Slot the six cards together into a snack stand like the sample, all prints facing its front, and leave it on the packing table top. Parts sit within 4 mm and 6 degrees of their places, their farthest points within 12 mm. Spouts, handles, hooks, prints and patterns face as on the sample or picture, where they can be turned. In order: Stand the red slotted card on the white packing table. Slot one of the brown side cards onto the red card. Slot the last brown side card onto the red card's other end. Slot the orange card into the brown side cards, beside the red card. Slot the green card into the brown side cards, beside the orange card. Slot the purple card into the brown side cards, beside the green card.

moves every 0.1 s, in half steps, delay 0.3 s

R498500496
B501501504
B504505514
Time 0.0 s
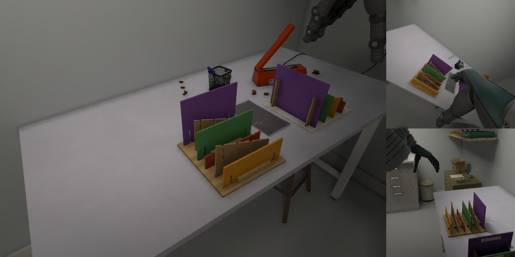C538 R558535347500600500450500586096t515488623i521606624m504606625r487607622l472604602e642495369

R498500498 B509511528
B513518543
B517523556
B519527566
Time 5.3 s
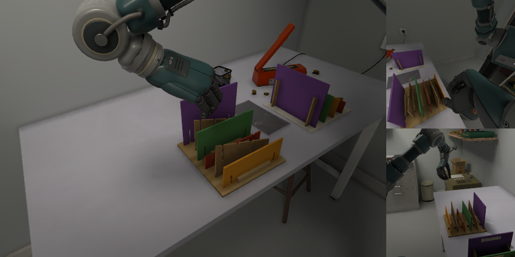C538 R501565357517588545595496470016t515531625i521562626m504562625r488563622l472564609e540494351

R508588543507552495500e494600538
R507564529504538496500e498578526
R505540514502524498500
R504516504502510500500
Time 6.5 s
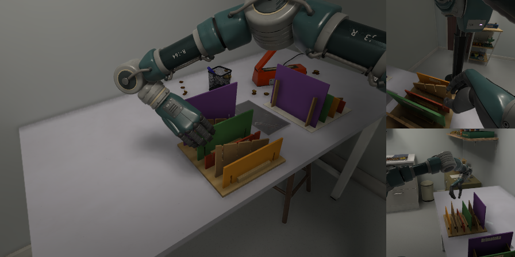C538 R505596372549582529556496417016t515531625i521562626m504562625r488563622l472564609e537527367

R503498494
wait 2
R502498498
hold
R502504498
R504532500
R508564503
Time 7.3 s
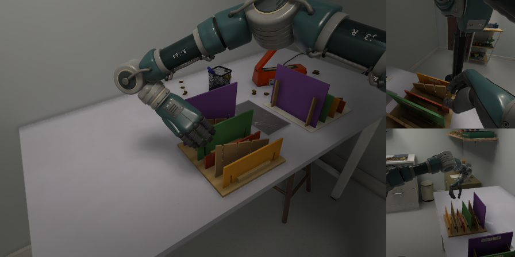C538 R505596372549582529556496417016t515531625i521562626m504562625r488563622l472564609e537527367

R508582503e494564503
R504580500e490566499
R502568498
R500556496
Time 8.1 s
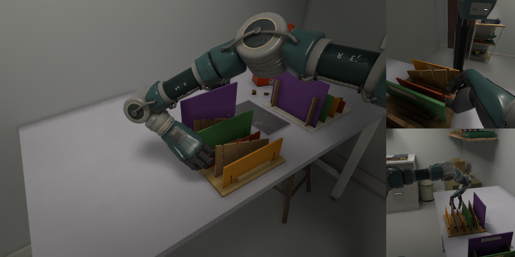C538 R506617372549582529556496417016t515531625i521562626m504562625r488563622l472564609e534541366

R500506498
hold
hold
R502498496t500504500i500497500m500497500r500497500l500496500
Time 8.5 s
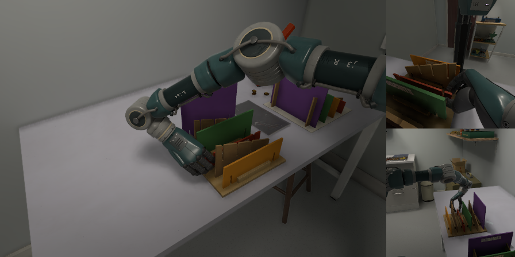C538 R506623373549582529556496417016t515531625i521562626m504562625r488563622l472564609e533545365

Rt500506500i500494500m500495500r500495500l500494500
Rt500506500m500495500r500495500l500494500
Rt500505500i500494500m500495500r500494500l500494500
Rt500505500i500494500m500495500r500494500l500494500
Rt500502500m500495500r500494500
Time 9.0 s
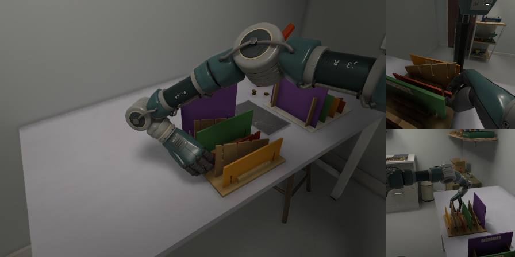C538 R506623373549582529556496417010t515534625i521560626m504560625r488561622l472561610e533545365

Rt500502499i500497499m500499500r500494500l501496500
Rt500506498i500497498m500500499r500495500l501496500
hold
hold
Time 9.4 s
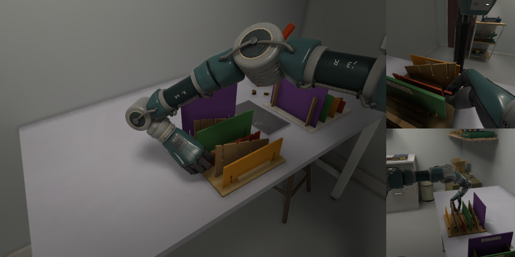C538 R506623373549582529556496417002t515537625i521555627m504554626r487553622l472554610e533545365

hold
R495498493
R485498487
R470500477
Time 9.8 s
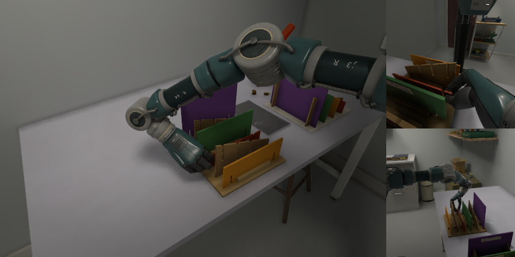C538 R506623373549582529556496417002t515538625i521555626m504555625r487549622l473550610e533545365

R459500470
R451498465
R453498465
R464498473
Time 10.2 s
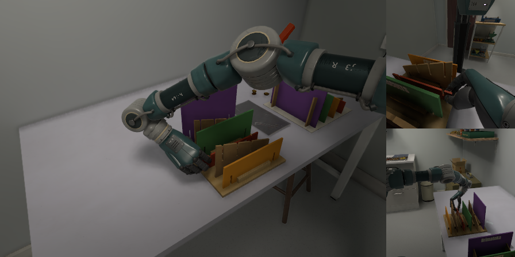C538 R503623371549582529556496417002t515538625i521555626m504555625r487548622l473550610e531547363

R478498480
hold
hold
hold
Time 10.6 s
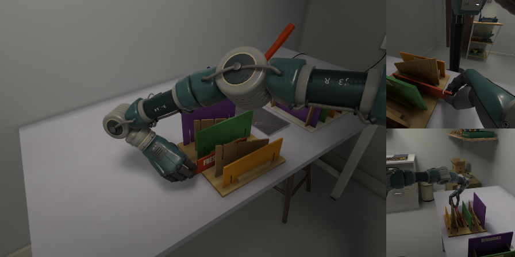C538 R493623365549582529556496417002t515538625i521555626m504555625r487548622l473550610e524553353

hold
hold
R504498498
hold
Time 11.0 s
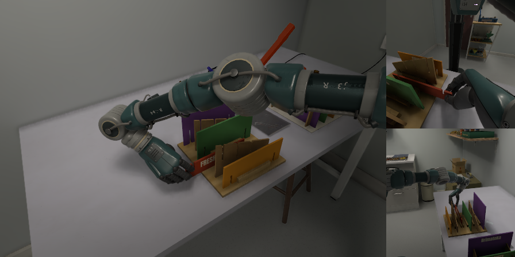C538 R492623364549582529556496417002t515538625i521555626m504555625r487548622l473550610e523554351

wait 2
Rt501503499i500497499
Rt500501500i500499500
Rt500499500i500501500m500501500r500501500l500501500
Rt500499500i500501500m500502500r500502500l500502500
Rt500498500i500502500m500503500r500503500l500503500
Rt500497500i500503500m500503500r500503500l500503500
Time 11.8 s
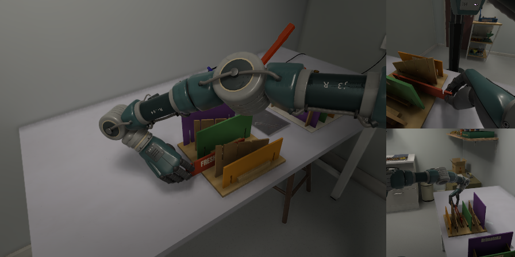C538 R492623364549582529556496417002t515538625i521555626m504555625r487548622l473550610e523554351

Rt500494500i500506500m500506500r500507500l499507500
Rm500504500r501508499l500511500
Rm500503500r500508499
Rr500507500l500507500
Rt500500499
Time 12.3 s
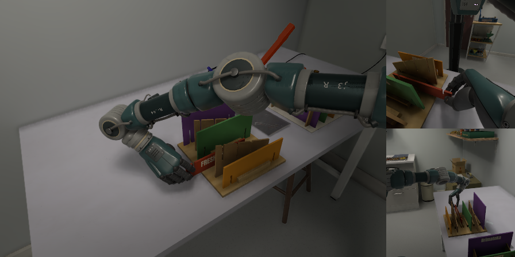C538 R492623364549582529556496417010t515534625i521559626m504559625r488553622l473554610e523554351

hold
hold
hold
hold
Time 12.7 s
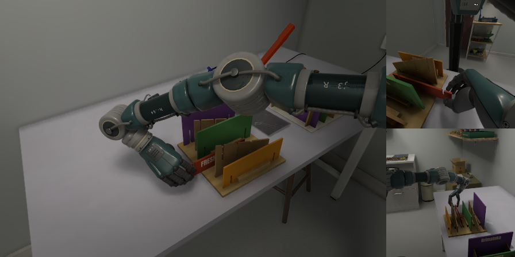C538 R492623364549582529556496417017t515531625i521562626m504562625r488561621l472564610e523554351

R510500503498500504500
R517500508493498507500
R531498517489496515500
R538496520484494521500
R544496524480492522500i500500499
R542498522480492522500
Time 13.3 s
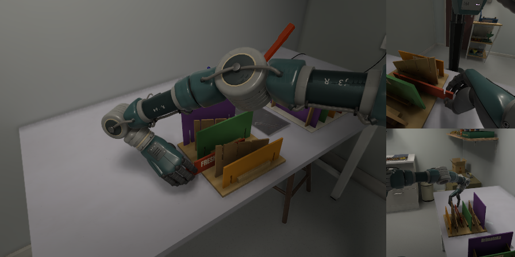C538 R493623365548583528556496418016t515531624i521562626m504562625r488563621l472565610e525552354

R533498517484494519500
R521498510491496513500
R512498503495498506500
hold
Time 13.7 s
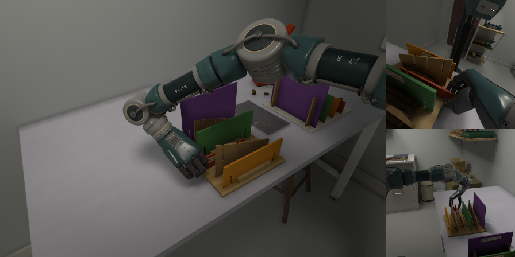C538 R501623369533592519562494422016t515531624i521562625m504562625r488563622l472565610e537543368

hold
Rt500501500i500499500m500497500r500497500l500496500
R502500498t500504500i500496500m500495500r500495500l500494500
Rm500495500l500494500
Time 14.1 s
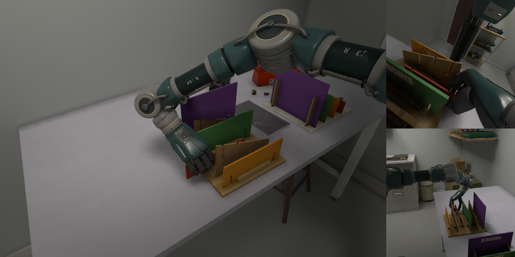C538 R503623371527595515563494423016t515531624i521562625m504562625r488563621l472565610e542541373

Ri500496500m500495500r500495500l501494500
Rt500503500i500496500m500495500r500495500l501494500
Rt500503500i500496500m500495500r500495500l500495500
Rt500503500i500496500m500495500r500495500
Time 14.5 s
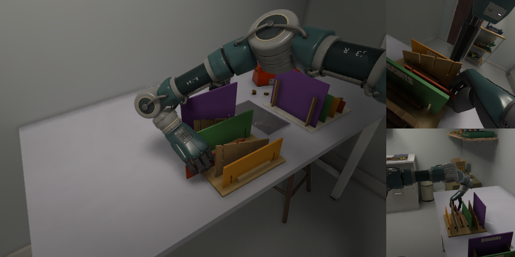C538 R503623371527595515563494423009t515534624i521559625m504558625r488558622l472559610e542541372

Ri500496500
Rt500501500i499499500m500499499r500497500l500498500
Rt500505498i499499499m500499499r500497500l500497500
Rt501510497i499497498m500498498
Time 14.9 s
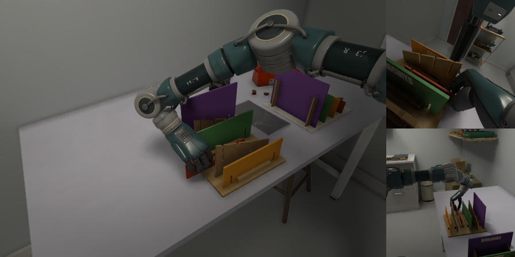C538 R503623371527595515563494423003t515536624i522555625m504553626r488552622l472553610e542541372

Rt501509497
Ri500496499r500498499
hold
Rt500507498m501497499
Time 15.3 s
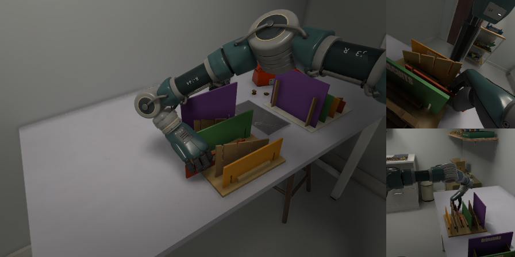C538 R503623371527595515563494423001t515537624i521555625m504552625r487550622l472551610e541541372

hold
hold
hold
hold
R498498498
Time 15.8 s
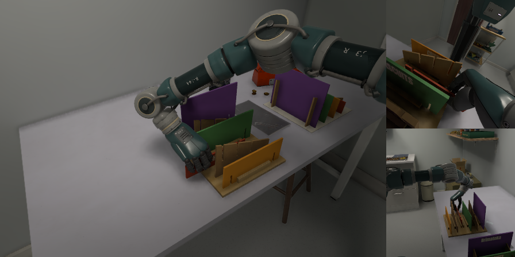C538 R503623371527595515563494423001t515537624i521554625m504552625r487549622l472550610e541541372

hold
hold
hold
R502484496
R502466496
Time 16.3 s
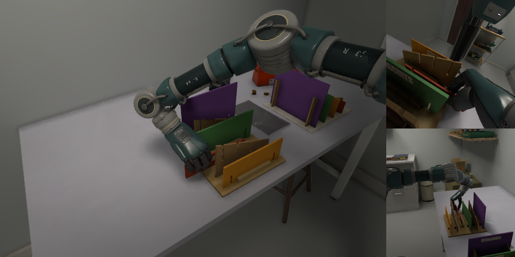C538 R503623371527595515563494423001t515537624i521554625m504552625r487549622l472550610e541542372

R500438498
R500416498
R500396496
R499392494500496500500
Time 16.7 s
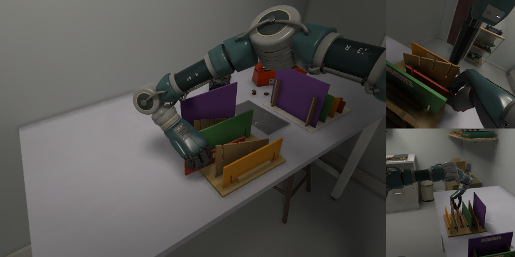C538 R503619371527595515564494423001t515537624i521554625m504552625r487549622l472550610e542540373

R493392493500484500500
R485392491500470498500
R475392484500452498500e470430457
R470396481500440498500e457400428
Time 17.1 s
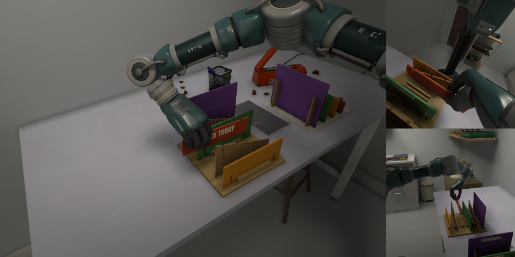C538 R503602371527595515564494424001t515537624i521555625m504552625r487549622l472550610e546530374

R466412479500434498500e456402416
R466434481500432498500m500499500e465430426
R465466485498430498500e473462447
R465490485498428498500
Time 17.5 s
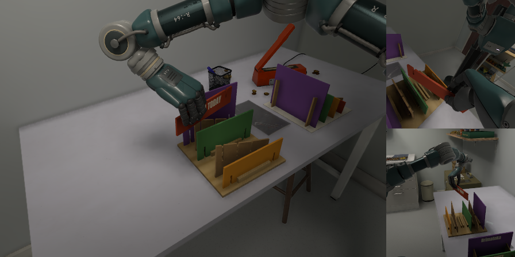C538 R497578369520595524587494451001t515537624i521555625m504552625r487549622l472550610e541515367

R463518483500428498500
R464540481502430498500
R465568483502432498500
R467588485500434498500
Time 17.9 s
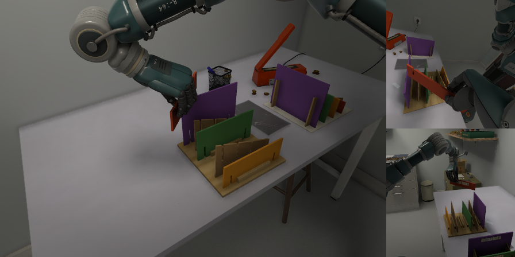C538 R489572366508595530600492499001t515537624i521555625m504552626r487549622l472550610e536504355

R473602487500446498500e479554510
R481604490500460500500
R489606493500476500500e479572514
R496604496e479580512
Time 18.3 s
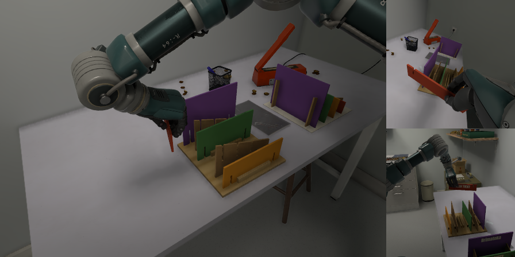C538 R481587363495595531589490544001t515537624i521555625m504552626r487549622l472550610e532506352

R500600496
R500590498500500502500e487572507
R500564498e493558507
R502542498e497546508
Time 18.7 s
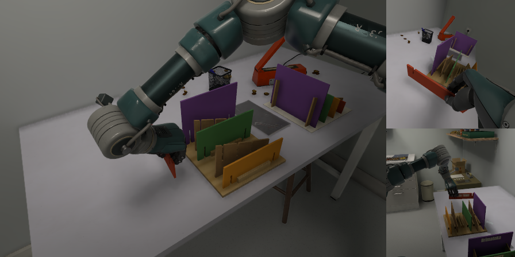C538 R479608362491595530582490557001t515537624i521555625m504552626r487549622l472550610e528520355

R502518498
hold
hold
hold
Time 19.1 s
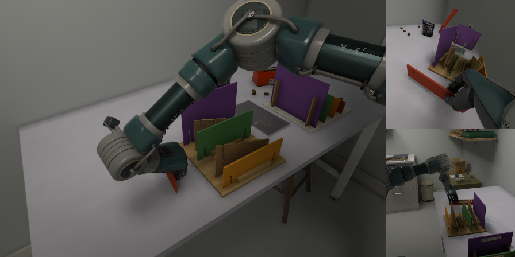C538 R479621362491595529582491557001t515537624i521555625m504552626r487549622l472550610e526532356

hold
R498506498504498500500
R496514498506496499500e493524493
R498516498e496532500
R500512498502498500500e500526504
R502512498e500516502
